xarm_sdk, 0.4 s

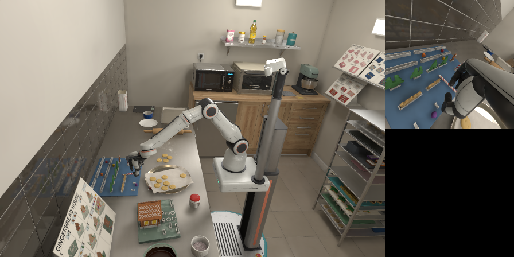R 732 30 64, 12 3 -99, 41 -91 2, 12, tips 24 42 155, 25 88 157, 9 62 105, -14 58 94, -30 55 84. Base. Camera 558 1387 1100, -12 -88 -46, -99 11 6
arm.set_servo_cartesian([732.4, 29.9, 63.7, 178.6, -6.7, 24.3])
arm.set_gripper_position(73)
arm.move_thumb(24.2, 41.9, 154.6)
arm.move_index(24.8, 88.2, 156.8)
arm.move_middle(9.3, 61.6, 104.8)
arm.move_ring(-14.1, 57.7, 93.6)
arm.move_little(-30.4, 55.5, 84.0)
base.move(0.0, 0.0, 0.0)

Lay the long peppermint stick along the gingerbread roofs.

arm.set_servo_cartesian([751.2, -15.3, 46.2, 177.9, -9.3, 8.5])
arm.set_gripper_position(52)
arm.move_thumb(24.2, 44.4, 154.6)
arm.move_index(24.8, 87.0, 156.8)
arm.move_middle(9.3, 61.7, 105.0)
arm.move_ring(-14.1, 56.7, 93.6)
arm.move_little(-30.0, 55.6, 84.1)
base.move(0.0, 0.2, 0.0)
